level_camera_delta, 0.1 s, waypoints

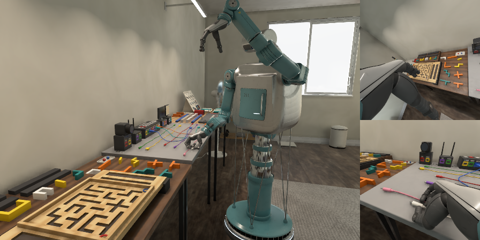R 77 437 1397, -17 78 -61, -97 -1 26, 4, tips 17 35 106, 18 66 107, 6 43 74. L 149 -131 1149, 0 100 0, 83 0 56, 96, tips 15 12 123, 21 -106 124, 4 -106 125. Base. Camera 436, 0 18 98, 100 0 0

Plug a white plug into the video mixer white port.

R500503500500501500496t503518488i503481490m500500497 L500500500500500500500 B500500500
